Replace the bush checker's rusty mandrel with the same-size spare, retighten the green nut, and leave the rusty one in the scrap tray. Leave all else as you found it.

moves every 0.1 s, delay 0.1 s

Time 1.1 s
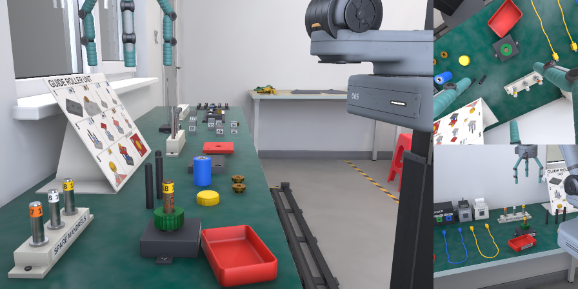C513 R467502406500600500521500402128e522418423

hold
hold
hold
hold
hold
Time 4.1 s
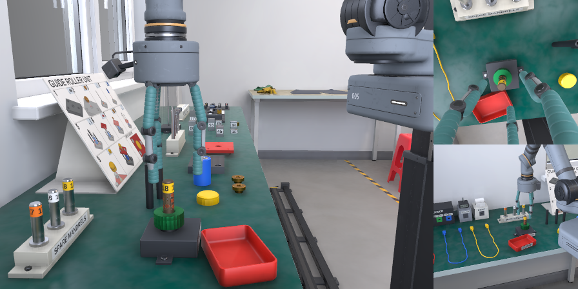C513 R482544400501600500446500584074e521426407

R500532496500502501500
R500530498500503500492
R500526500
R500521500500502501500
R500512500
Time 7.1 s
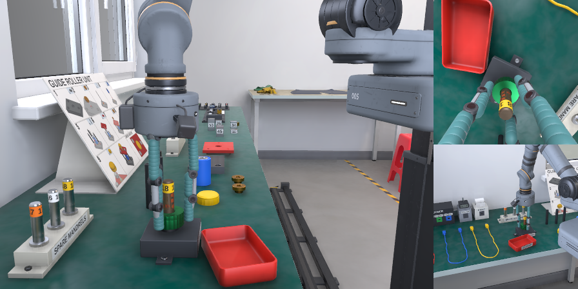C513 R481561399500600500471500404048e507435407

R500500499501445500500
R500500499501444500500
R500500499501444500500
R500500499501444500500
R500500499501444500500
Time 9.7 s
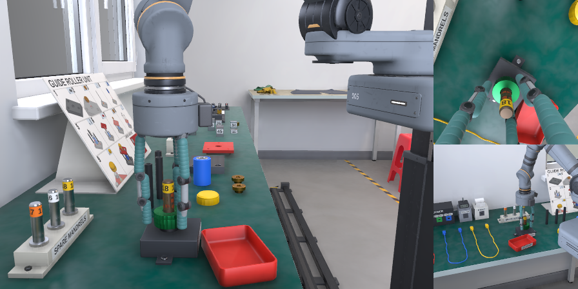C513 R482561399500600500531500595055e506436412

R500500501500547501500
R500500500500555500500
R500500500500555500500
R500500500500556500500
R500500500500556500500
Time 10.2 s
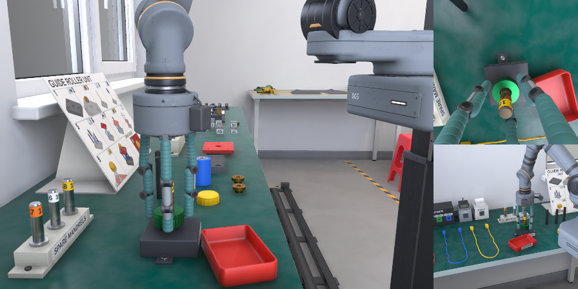C513 R482561399500600500588500548059e506435411

R500500500500556500500
R500500501500555501500
R500500501500555501500
R501500500500556500500
R500500500500556500500
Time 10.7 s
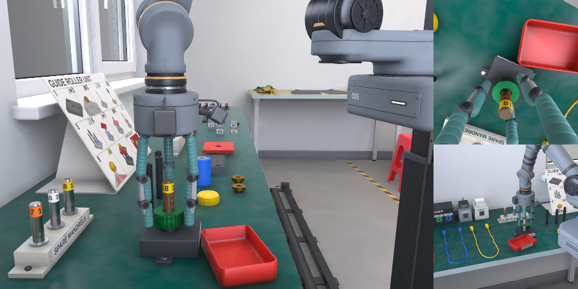C513 R482561399500600500585500448059e506435409

R500501500500555500500
R500500500500555500500
R500500500500556501500
R500500500500556501500
R501500500500555500500
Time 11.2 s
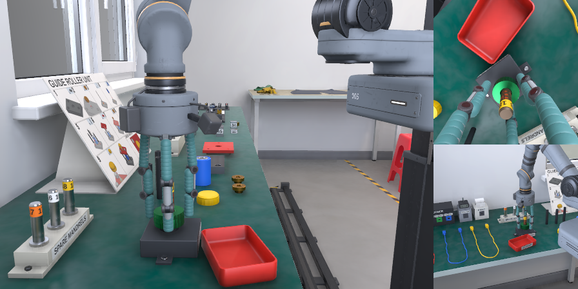C513 R481561399500600500498500400059e506435408

R500500500500555500500
R500500500500556500500
R501500500500556500500
R501500500501556500500
R500500500501555501500
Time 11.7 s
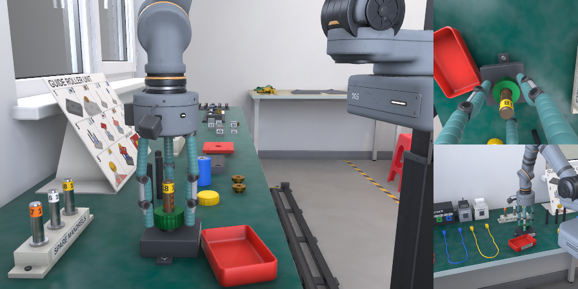C513 R482561399500600500413500452059e508435406

R500500500500551501479
R500500501500533500500
R500500501500513500500
hold
R500500500500496500500
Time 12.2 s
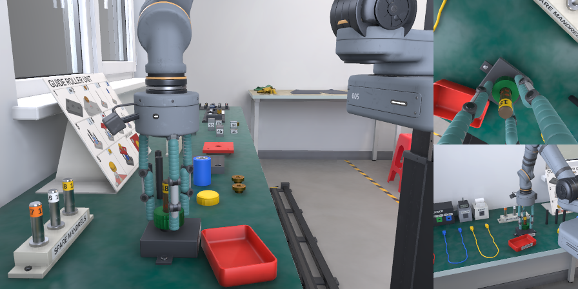C513 R482561399500600500402500521050e509436405

R501500500501476500500
R501500501501456500500
R501499501500445499500
R501499501501443499500
R501499501501443499500
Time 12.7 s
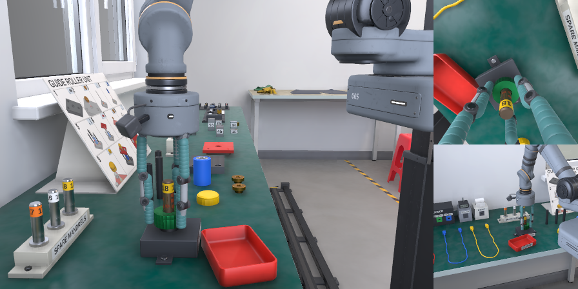C513 R481561399499600500405499468048e508435406

R501499501501444499500
R501498501501444499500
R501498501501444499500
R501498501501444500500
R501498500501444500500
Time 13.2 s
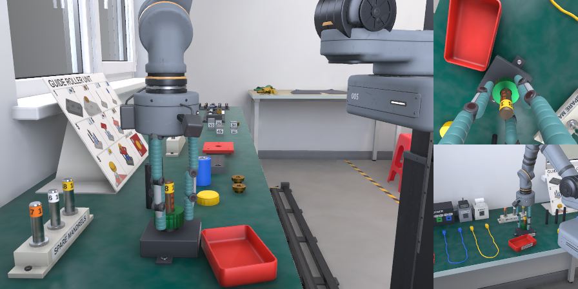C513 R481561399500600499481499402048e507435408

R501498500501444500500
R501498500501444500500
R501498500501444500500
R501498500501444500500
R501498500501444500500
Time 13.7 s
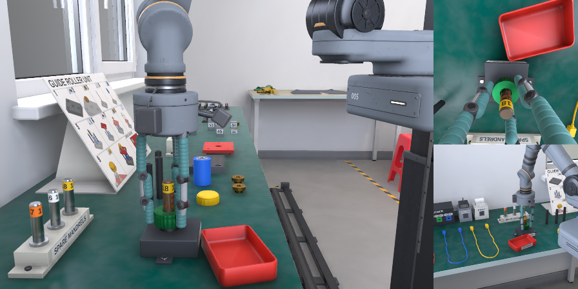C513 R481561399500600499575499434048e506435410

R501498500501444500500
R501498500501444501500
R501498500501444501500
R501498500501444501500
R501498500501444500500
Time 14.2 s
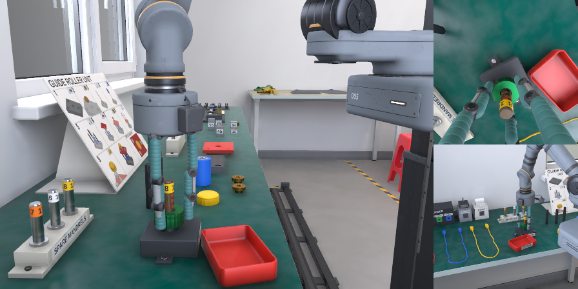C513 R481561399500600500595500532048e506435411

R501498500500444500500
R501498500500448500500
R501498500500467500500
hold
hold
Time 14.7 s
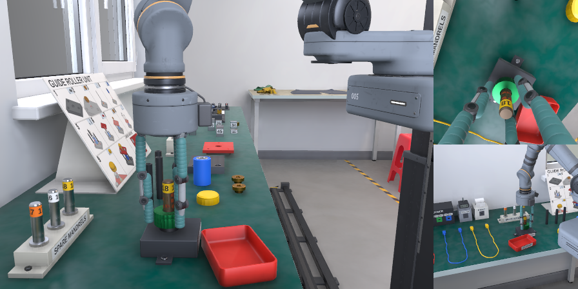C513 R481561399500600500533500594048e506436413

hold
R501500500500500500500
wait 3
R500500500500500500500
hold
hold
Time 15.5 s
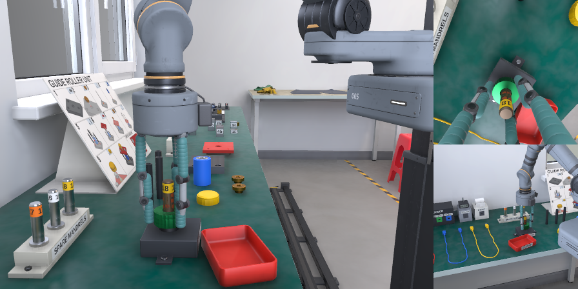C513 R481561399500600500531500595048e506436413

hold
R501500500500500500510
R501500500500500500507
hold
hold
hold
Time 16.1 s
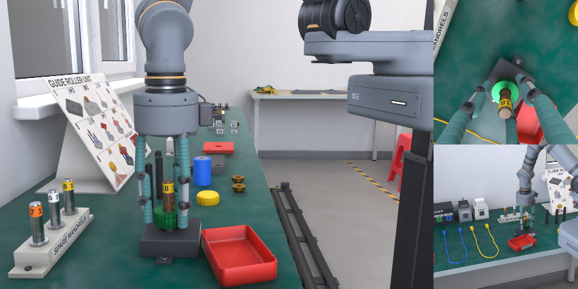C513 R482561399500600500531500595055e506436413

hold
R500499500500524501504
R500498501500547501500
R500499501500556500500
R500500500500556500500
R500500500500556500500
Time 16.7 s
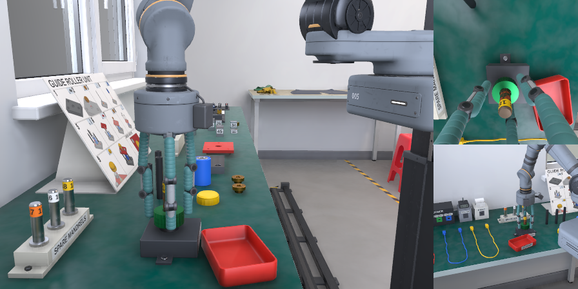C513 R482561399500600500583500556059e506435412

R500500500500556500500
R500500500500556500500
R500500500500555500500
R500500500500555500500
R500501500500556500500
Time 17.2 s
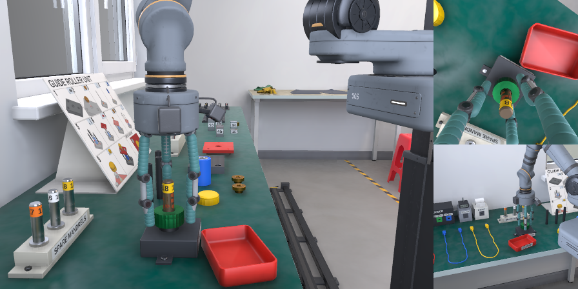C513 R482561399500600500590500457059e506434410

R500501500500556500500
R500500500500555500500
R500500500500555501500
R501500500500556501500
R501500500500556500500
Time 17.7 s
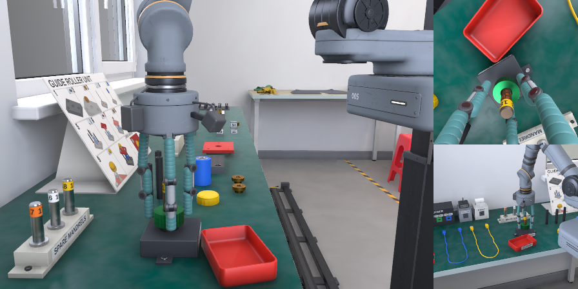C513 R482561399500600500508500400059e506434409

R500500500500555500500
R499500500500555500500
R500500500500556500500
R500500500501556500500
R500501500501555500500
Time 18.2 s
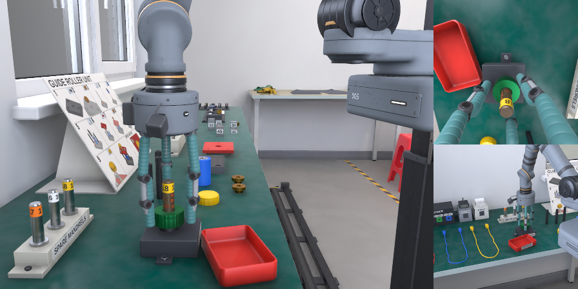C513 R482561399500600500418500443059e507435407

R500501500500555501500
R501500500500552501479
R501499500500533500500
R500500500500512500500
hold
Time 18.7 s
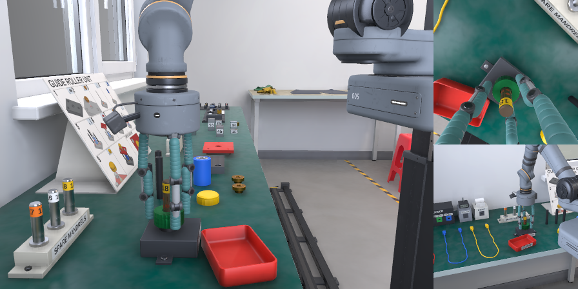C513 R482561399500600500402500520052e509435406

R501501500501496500500
R501500500501477500500
R501500500500456499500
R501500501500445499500
R501499501500443499500
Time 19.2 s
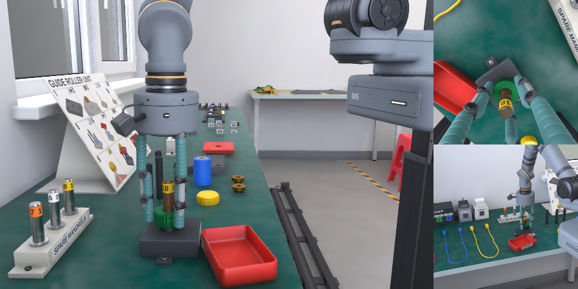C513 R481561399499600500402499478048e508435406

R501499501501443499500
R501499501501443499500
R501499501501444499500
R501499501501444499500
R501498501501444499500
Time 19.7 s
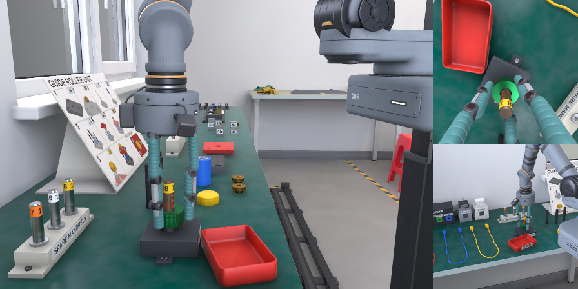C513 R481561399500600499471499404048e507434408

R501498501501444500500
R501498501501444500500
R501498501501444500500
R501498501501444500500
R501498501501444500500
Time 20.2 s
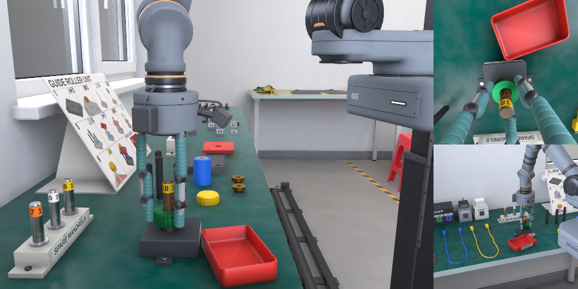C513 R481561399500600499568499427048e506434410

R501498501501444500500
R500498501501444500500
R500498501501444501500
R500498501501444501500
R500498500501444501500
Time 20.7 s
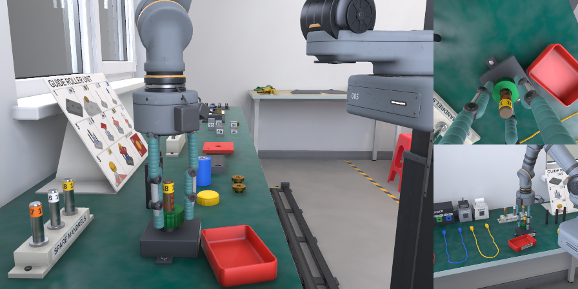C513 R482561399501600499598500522048e506435412

R500498500501444501500
R500498500501444501500
R500498500500448501500
R500498500500467501500
hold
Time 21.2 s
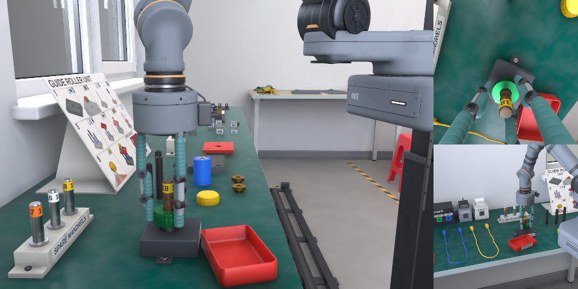C513 R482561399501600500536500593048e506435413

hold
R500498500500500501500
R500500500500500500500
hold
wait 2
R501500500500500500510
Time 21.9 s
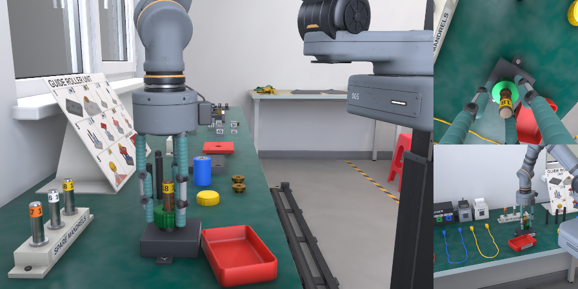C513 R482561399501600500532500595048e506436413

R501500500500500500507
hold
hold
hold
hold
R500499500500523501504
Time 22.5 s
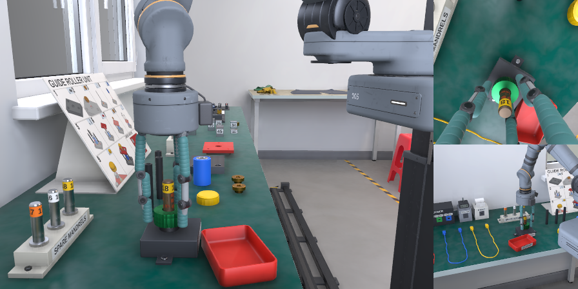C513 R482561399501600500532500595055e507436413

R499498500500547501500
R500499500500555500500
R500500500500555500500
R500501500500556500500
R500500500500556500500
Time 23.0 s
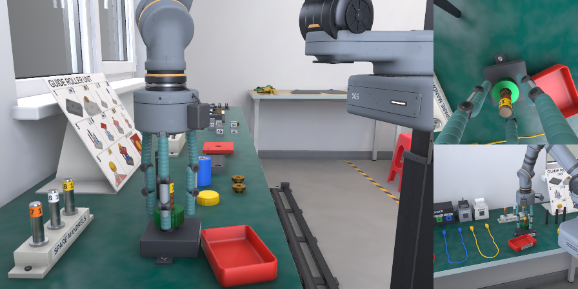C513 R482560399500600500592500538059e507435412

R500500500500556500500
R500500500500556500500
R500501500500556500500
R500500500500555500500
R501500500500555500500
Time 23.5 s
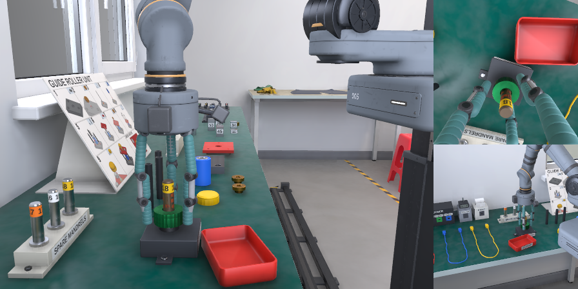C513 R482561399500600500579500439059e506434410

R500500500500556501500
R500500500500556501500
R500500500500555500500
R500500500500555500500
R500501500500556500500
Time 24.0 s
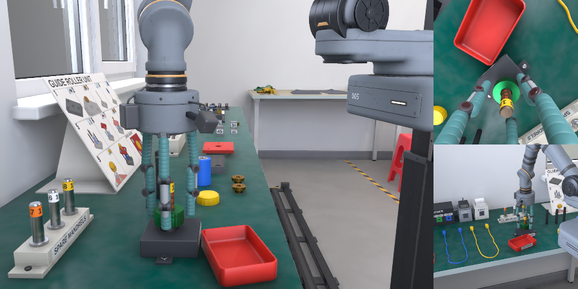C513 R482561399500600500488500401059e507434409

R501501500500556500500
R501500500500555500500
R500500500500555500500
R500500500501556500500
R500500500501556500500
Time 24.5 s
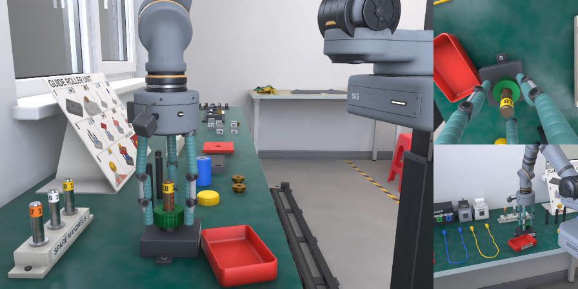C513 R482561399500600500408500461059e507434407

R500500500500552501479
R500500501500533501500
R500500501500512500500
hold
R501500500501496500500
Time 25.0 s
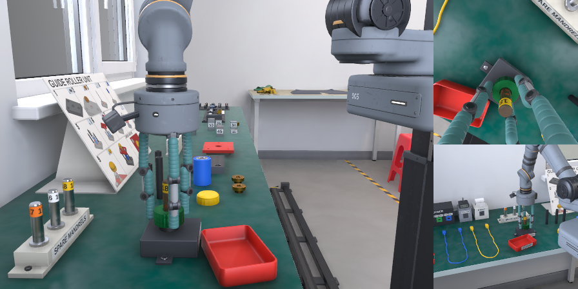C513 R481561399500600500402500521049e509435406

R501500501501477500500
R501500501500455499500
R501500501500445499500
R501499501501443500500
R501499500501443500500
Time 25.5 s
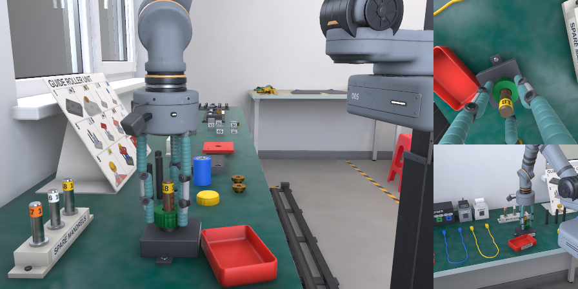C513 R481561399500600500409500458048e508435407

R501499500501443499500
R501499500501443500500
R501498501501444500500
R501498501501445500500
R501498501501445500500
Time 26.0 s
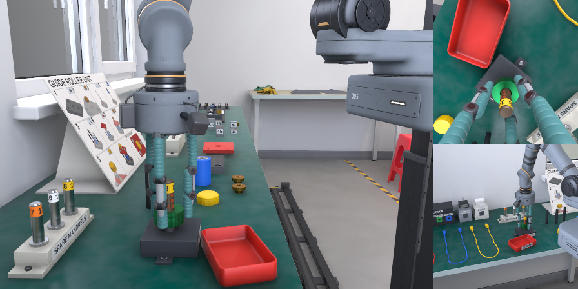C513 R481561399500600500491500400048e507434408

R501498500501444500500
R501498501501444500500
R501498501501444500500
R501498501501444500500
R501498501501444500500
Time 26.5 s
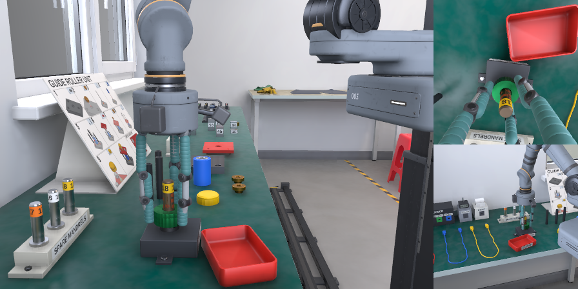C513 R481561399500600499582500443048e506434410

R501498501501444500500
R501498501501444500500
R501498501501445500500
R501498501501445500500
R501498501501444500500
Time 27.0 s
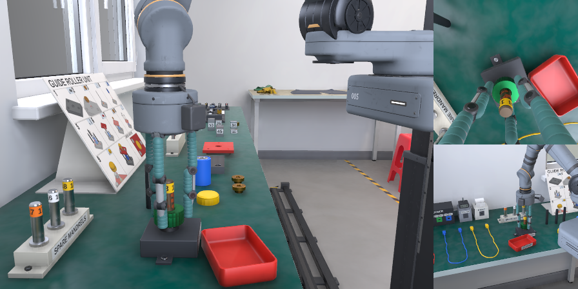C513 R482561399500600500591500542048e506435412

R500498501500444500500
R500498501500448500500
R500498500500467501500
hold
R500500500500498500500
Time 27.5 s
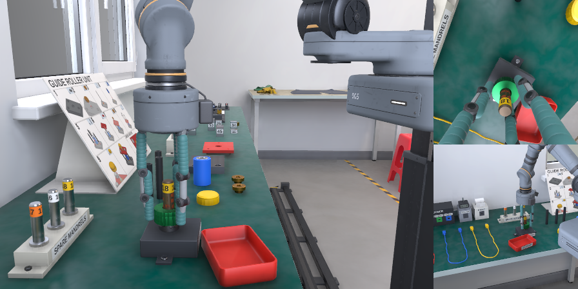C513 R482560399500600500532500595048e507435414

hold
hold
R500486500
R500471500
R500460500
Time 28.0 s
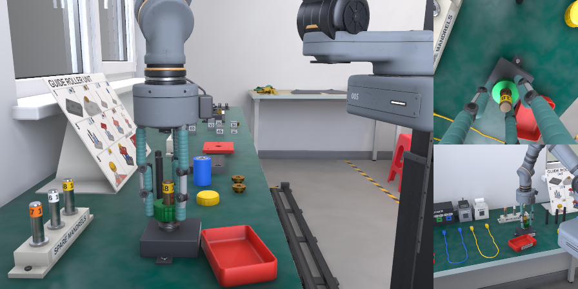C513 R481556399500600500531500595048e508434414

R501458499501502500500
R502462488501508500500
R503469475500515500500
R505482460500519500500
R507495450500519500500
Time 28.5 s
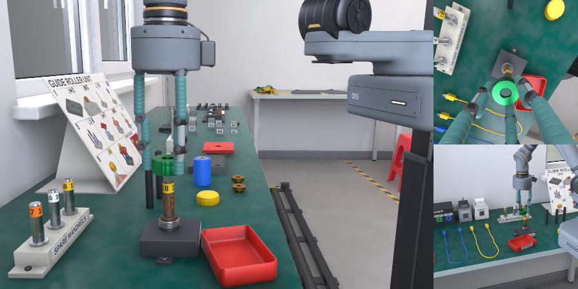C513 R483537392499600500546500589048e519423416

R508506447500519500500
R507514451500519500500
R505528465499519500500
R503543479499519501500
R501551491499519501500
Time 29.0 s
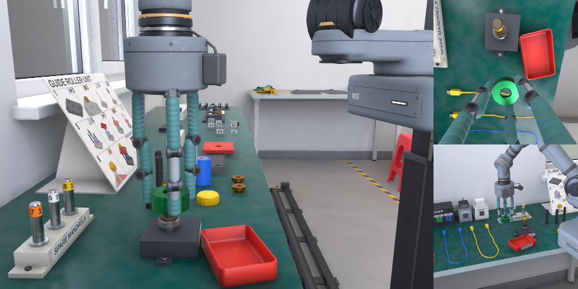C513 R486545368500600501574499567048e519429397

R500552498499518500500
R499544500499511500500
R499533501
R500522501499500501500
R500515501
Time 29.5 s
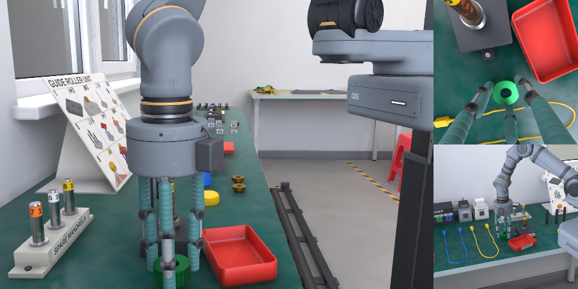C513 R486568367501600501586499551048e511444388

R500508501
hold
hold
R500500500
hold
hold
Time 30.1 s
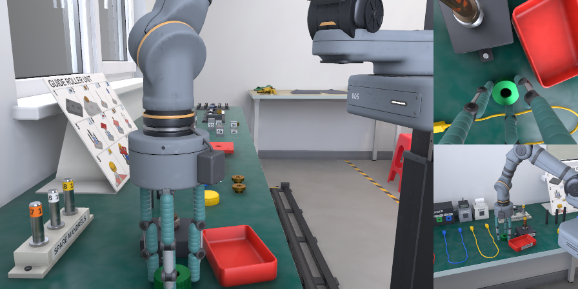C513 R486571367500600500586500551048e510447388

hold
R500500500500500500512
hold
hold
hold
hold
